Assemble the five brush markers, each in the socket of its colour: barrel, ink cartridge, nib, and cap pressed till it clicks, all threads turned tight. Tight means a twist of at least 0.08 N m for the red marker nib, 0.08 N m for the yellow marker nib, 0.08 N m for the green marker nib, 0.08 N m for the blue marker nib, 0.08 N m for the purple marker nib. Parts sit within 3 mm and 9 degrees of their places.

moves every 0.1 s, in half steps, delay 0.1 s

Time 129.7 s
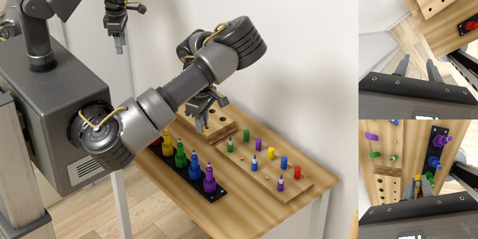C540 R507795593501600499461500408018e531691549 L441776678500600500490500400045e384691693

R416500538499388502500e443488563
R415500535499390502500e439490561
R425500531500402500500
R439502526500420500500
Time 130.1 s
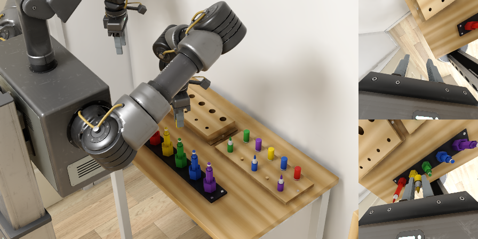C540 R489795601500600499538499408018e520688562 L441776678500600500490500400045e384691693

R465512516500452500500
R484520507502480501500
R497516501502494501500
hold
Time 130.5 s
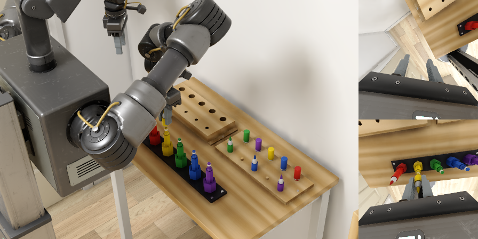C540 R480797605500600500570500429018e513689569 L441776678501600500490500400045e384691693

hold
hold
hold
hold
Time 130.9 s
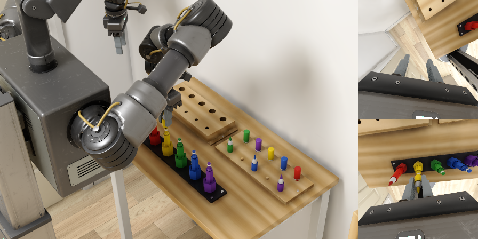C540 R480798604500600500571500430018e513689569 L441776678501600500490500400045e384691693

hold
R500502500
R500506500
R500516500
R500524500
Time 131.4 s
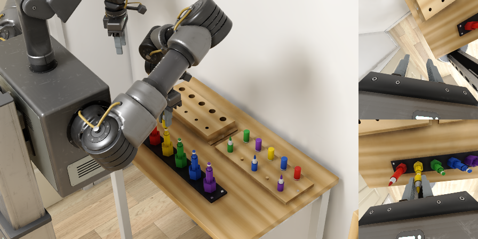C540 R480799605500600500571500430018e513690569 L441776678501600500490500400045e384691693

R500528500
R500526500
R501520498
R501510498500504500500
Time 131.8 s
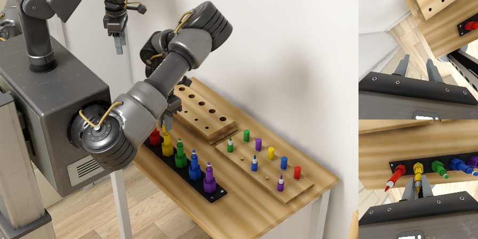C540 R480804605500600500571500430018e514694571 L441776678500600500490500400045e384691693

R500504500500524500500
R500504500500550500500
R500504500500584500500
R500504500500610500500e514516497
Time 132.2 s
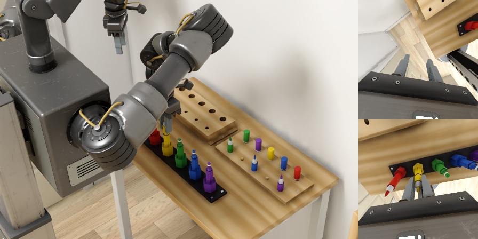C540 R481805605500600500558500419018e514696571 L441776678501600500490500400045e384691693

R500504500500624500500
R500504500500624500500
R500504500500626500500
R500504500500624500500
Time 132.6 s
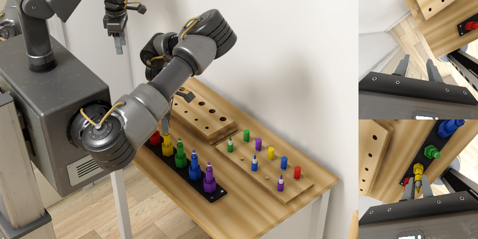C540 R481805605501600500481500402018e517700570 L441776678501600500490500400045e384691693

R500504500502626501500e512522496
R500504500502624501500
R500504500500626500500
R500504500500626500500
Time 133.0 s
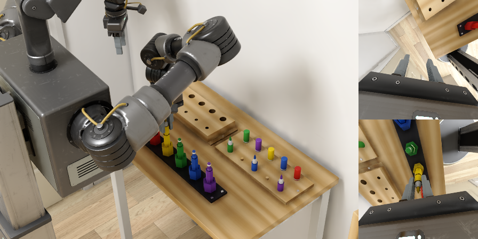C540 R481805604500600500413500451018e519704569 L441776678500600500490500400045e384691693

R499504502500626500500
R500504500500626500500
R500504500500628500500e508520498
R502504501500626500500
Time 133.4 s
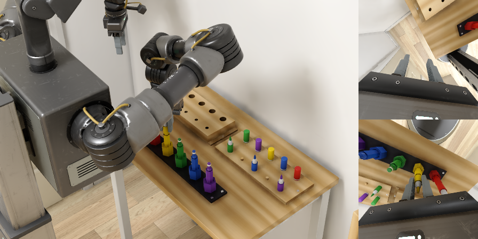C540 R480805604500600499407501537018e521709569 L441776678501600500490500400045e384691693

R500504500500624500500e499504502
R500504500500626500500e497494501
R500504500500624500500
R502504501500626500500e503510499
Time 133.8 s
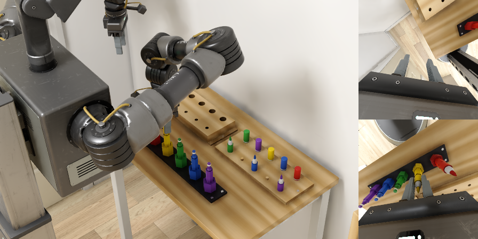C540 R480805604500600500469500595018e522710569 L441776678501600500490500400045e384691693

R502504501500624500500e500496500
R500504500500626500500
R500504500500626500500
R500504500500626500500e500498500
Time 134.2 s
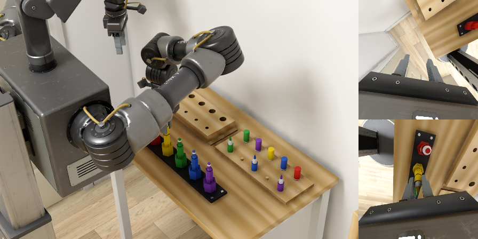C540 R480805605500600500554500584018e522710569 L441776678501600500490500400045e384691693

R500504500500626500500
R500504500500620500500e500502500
R500504500500602500500
R500502500500574500500
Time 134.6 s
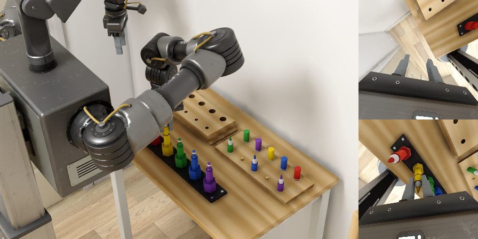C540 R480805605500600500599500513018e522711569 L441776678501600500490500400045e384691693

R500502500500542500500
hold
hold
hold
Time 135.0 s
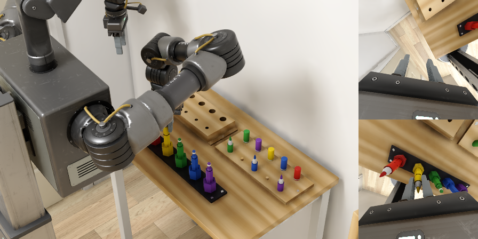C540 R481805605500600500598500479018e523712569 L441776678500600500490500400045e384691693

R500502500500500500510
hold
hold
hold
R500500500500488500500
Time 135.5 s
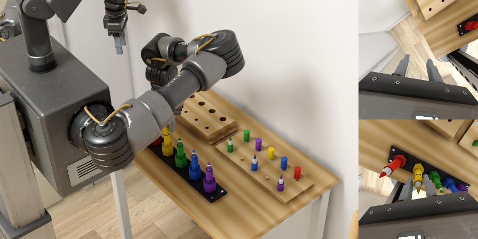C540 R481806605500600500598500479028e523712569 L441776678500600500490500400045e384691693

R500500500500464500500
R501500498500432500500
R500500500500404500500
R500498500500384500500e491478504
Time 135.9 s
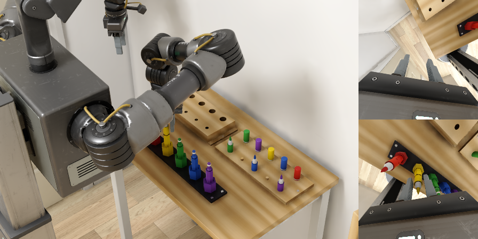C540 R481806605500600500600500503028e522712569 L441776678500600500490500400045e384691693

R500498500500376500500
R498500499500376500500
R498500499500378500500e492478502
R501500498500376500500
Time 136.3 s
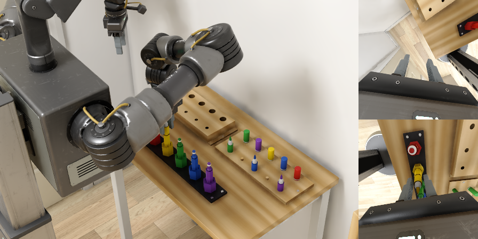C540 R480806605500600500564500577028e521708569 L441776678501600500490500400045e384691693

R501498498500376500500
R500498500500376500500e489476503
R500498500500378500500
R500500500500376500500e485474505
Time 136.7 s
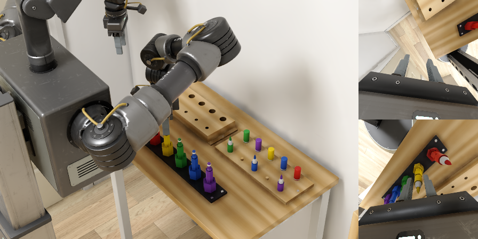C540 R481806604500600500481500598028e519703570 L441776678500600500490500400045e384691693

R500500500500378500500
R500498500502376501500
R500500500499378502500
R500500500500374500500e484476504
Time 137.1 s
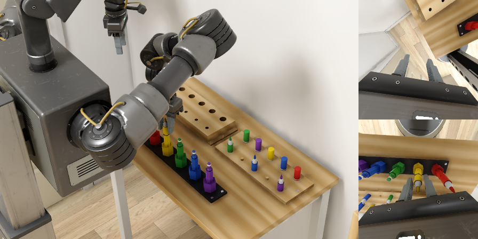C540 R480806605500600500413500549028e516699571 L441776678501600500490500400045e384691693

R500500500500374500500
R500498500500374500500
R498498499500378500500
R501500498500378500500e497496501
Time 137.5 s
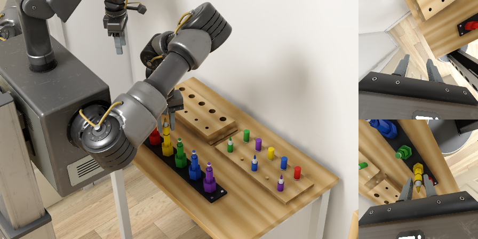C540 R481805605500600500407500462028e513694572 L441776678500600500490500400045e384691693

R500500500500378500500
R500500500499390502500
R500498500500414500500e507506497
R500498500500444500483
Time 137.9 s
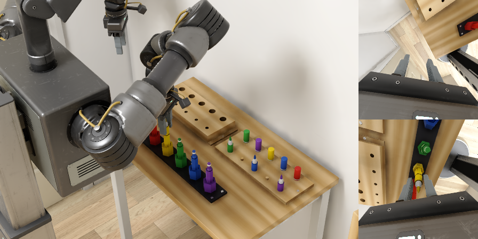C540 R481805605500600500466500406028e511693572 L442776678500600500490500400045e384691693

R501500498500474500500
hold
R498500499
hold
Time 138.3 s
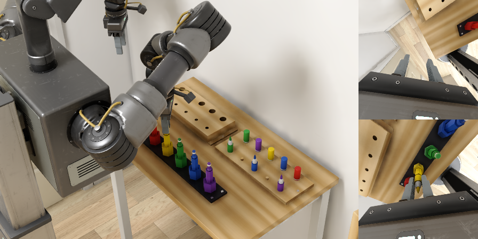C540 R481805605500600500491500400019e513694571 L441776678500600500490500400045e384691693

hold
R500500500499514502500
R500500500501536503500
R498500499502568501500
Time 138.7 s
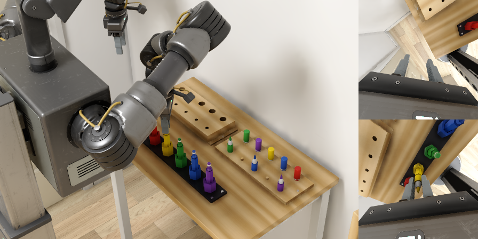C540 R481805605501600499488500401018e513694572 L441776678500600500490500400045e384691693

R498500499500598500500
R498500499500616500500
R500500500500622500500
R500500500500626500500e514520497
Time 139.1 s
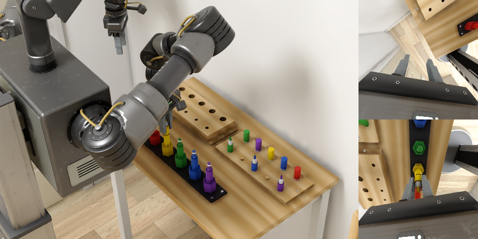C540 R481805604501600500433500426018e515698571 L441776678500600500490500400045e384691693

R499500502500624500500
R499502502502622501500
R500502500502622501500
R500500500502624501500e513520494
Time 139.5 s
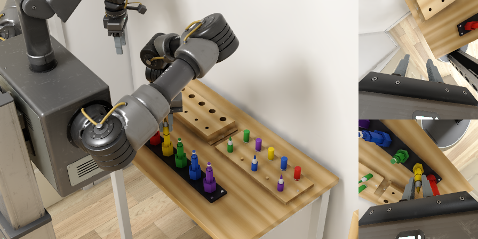C540 R481805605500600499400500506018e518702570 L441776678501600500490500400045e384691693

R500500500500624500500
R499500502500624500500
R500500500500622500500
R500502500500624500500e508520498
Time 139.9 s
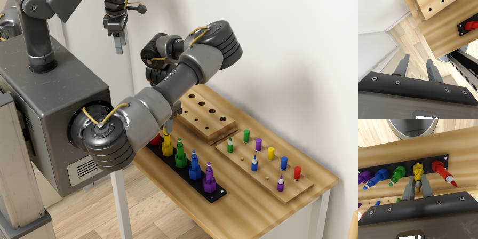C540 R481805604500600500440500580018e521707569 L441776678500600500490500400045e384691693

R500502500500624500500
R500500500500624500500
R500502500500622500500e500502500
R500502500500624500500e497490501
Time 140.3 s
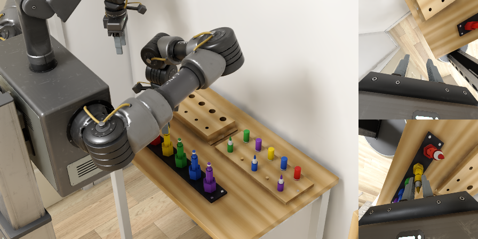C540 R480806605500600499524500597018e522711569 L441776678501600500490500400045e384691693

R500502500500624500500
R500502500500624500500e503512499
R500502500500622500500e497492501
R500502500500612500500
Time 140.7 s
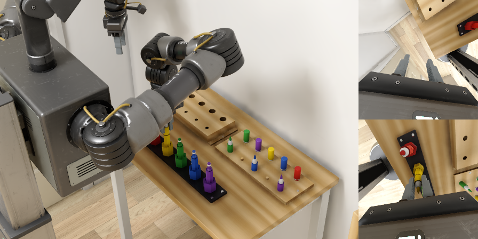C540 R480806605500600499590500543018e522711569 L441776678501600500490500400045e384691693

R500502500500588500500
R500502500500556500510
R500500500500526500500
R500500500
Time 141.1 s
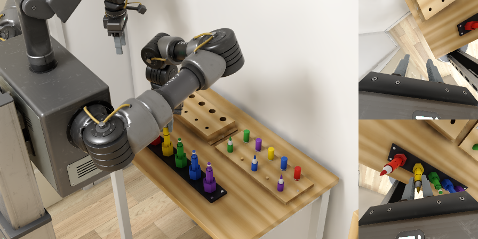C540 R481806605500600499598500481023e522712569 L441776678501600500490500400045e384691693

hold
hold
hold
R500500500502474501500
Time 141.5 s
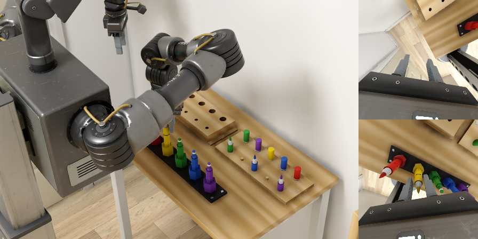C540 R481806605500600499598500478028e522712569 L441776678501600500490500400045e384691693

R500500500502446501500e498486499
R501500498500414500500
R501500498501392498500
R498500499500380500500e491478504
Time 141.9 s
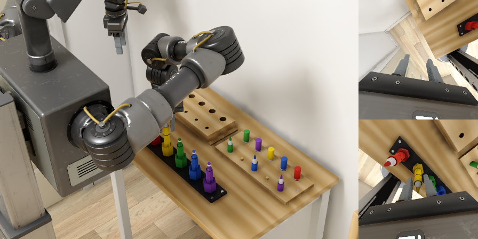C540 R481806605500600500598500522028e522710569 L441776678500600500490500400045e384691693

R500498500500376500500
R500500500500376500500
R500500500500376500500
R500500500500376500500e485474505
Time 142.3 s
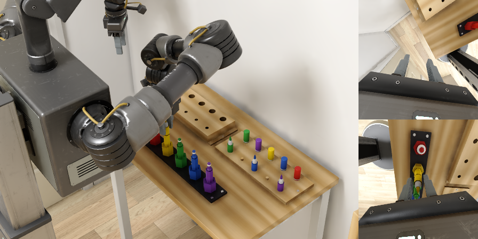C540 R481806605500600500546500589028e520706569 L441776678500600500490500400045e384691693

R500500500500376500500
R500500500500376500500
R501498498500376500500
R501498498502376501500e487476502
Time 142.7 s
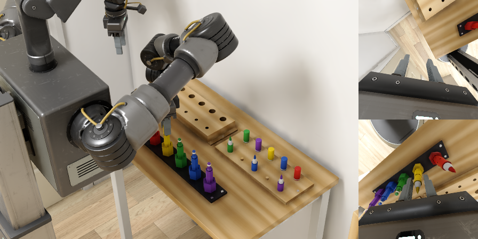C540 R481806605500600499461501592028e517701570 L441776678501600500490500400045e384691693

R501500498502376501500
R498500499500376500500
R498500499500376500500e482478506
R499500502500376500500
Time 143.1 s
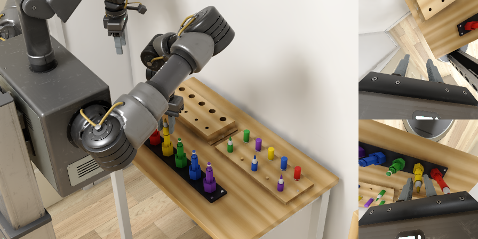C540 R480806604500600500404500527028e515697571 L441776678500600500490500400045e384691693

R502498501500376500500
R500500500500376500500e500500500
R501500498500376500500
R501500498500376500500e504500498
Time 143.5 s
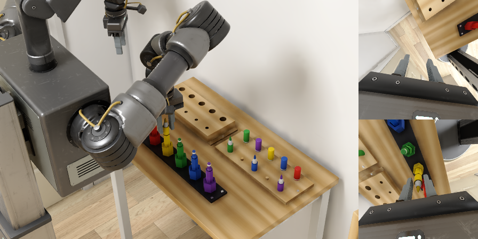C540 R480806605500600500417500444028e512694572 L441776678501600500490500400045e384691693

R500498500500380500500e504500498
R498500499500400500500
R500500500500426500483
R500500500500460500500
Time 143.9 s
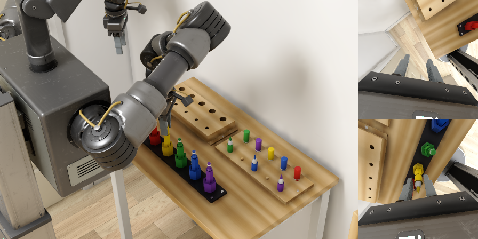C540 R481806605501600500480500402028e512694572 L441776678500600500490500400045e384691693

hold
hold
R500500500499504502500
R500500500499524502500
